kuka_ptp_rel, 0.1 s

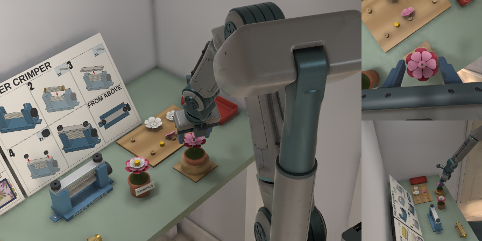R joints 19 26 8 122 -33 12 -143, 550 -123 116, 37 -14 -92, -32 -95 1, 61. Torso joints 520. Camera -467 574 1158, 66 -42 -62, -57 -82 -4

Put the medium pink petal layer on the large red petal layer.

PTP_REL {A1 -0.04, A2 0.03, A3 -0.04, A4 -0.01, A5 -0.04, A6 -0.01, A7 0.05}
GRIP(64.2)
